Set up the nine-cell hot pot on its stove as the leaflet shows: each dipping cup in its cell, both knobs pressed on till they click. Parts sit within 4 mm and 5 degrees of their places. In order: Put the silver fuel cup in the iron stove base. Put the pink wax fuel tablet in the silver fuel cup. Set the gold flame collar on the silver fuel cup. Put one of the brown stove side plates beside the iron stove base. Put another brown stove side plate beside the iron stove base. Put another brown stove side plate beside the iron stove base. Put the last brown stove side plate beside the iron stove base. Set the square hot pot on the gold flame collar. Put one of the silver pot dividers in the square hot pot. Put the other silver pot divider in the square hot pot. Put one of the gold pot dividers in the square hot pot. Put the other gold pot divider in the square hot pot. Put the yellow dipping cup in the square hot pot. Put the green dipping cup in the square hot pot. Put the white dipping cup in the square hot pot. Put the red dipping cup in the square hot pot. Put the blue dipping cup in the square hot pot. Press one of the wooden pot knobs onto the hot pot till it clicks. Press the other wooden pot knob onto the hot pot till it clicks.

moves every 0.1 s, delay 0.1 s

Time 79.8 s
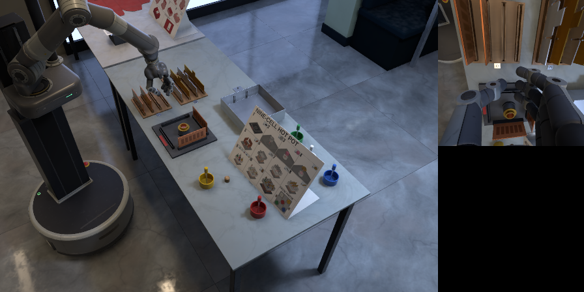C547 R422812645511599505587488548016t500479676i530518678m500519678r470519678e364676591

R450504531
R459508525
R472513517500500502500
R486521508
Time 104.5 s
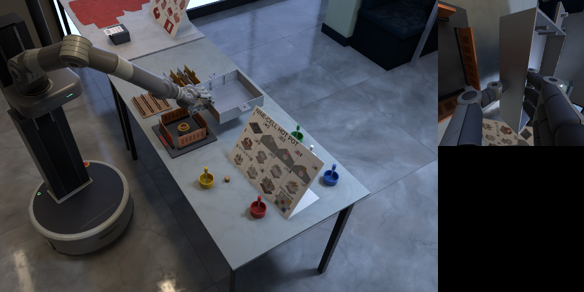C547 R480806608567564537556423531005t500483674i530512677m500512677r470511677e368696554

R447496478502499496500e472477486
R447495479502499497500e469482480
R447495478e468485477
R447496477e467487477
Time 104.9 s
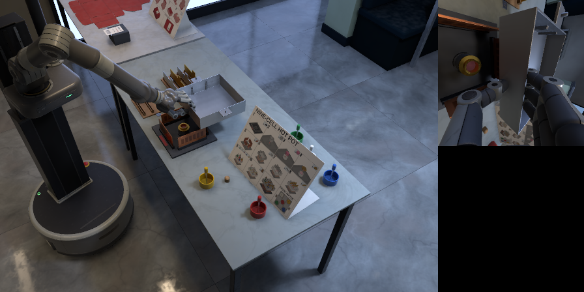C547 R457805599566566536558425533005t500483674i530512677m500512677r470511677e356684550

R447497479503499496500e466490477
R447499479502499497500e465492477
R451502480e469496477
R459506484503500496500e477502479
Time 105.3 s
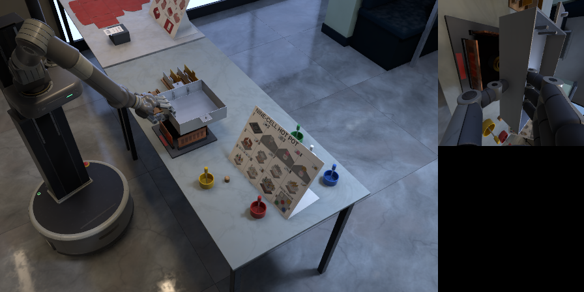C547 R435805590564568535559427534005t500483674i530512677m500512677r470511677e341676544

R472512490503500496500e489509481
R487519495e505516484
R496517498e509517486
R499507500e503512488
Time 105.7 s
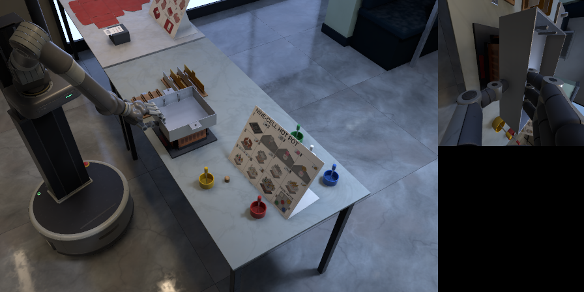C547 R425812586564568535559427534005t500483674i530512677m500512677r470511677e338677540

R498498500e497507490
Re496505490
Re497506490
Re496506489
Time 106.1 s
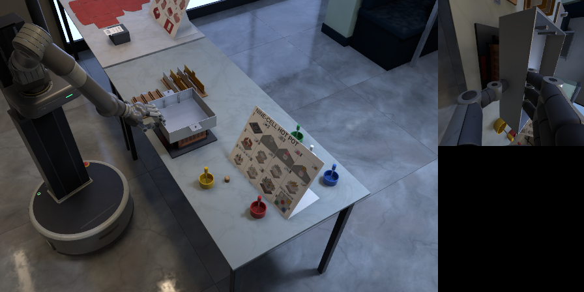C547 R425813586564569535560427534005t500483674i530512677m500512677r470511677e340678540

Re495506489
Re496505490
R499497500503499494500e496507488
R500498501504499493500e497510486
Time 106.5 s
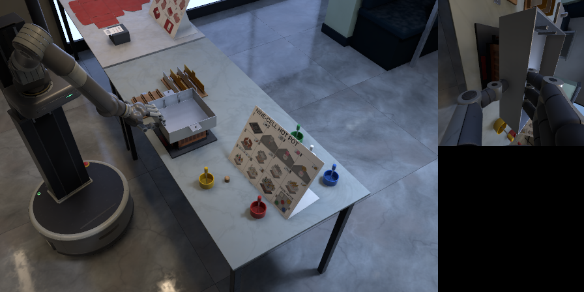C547 R425813586564568536560427534005t500483674i530512677m500512677r470511677e340678540

R500500501504499492500e499512484
R499502500e500511485
R498503500e500511488
R499504500e500511488
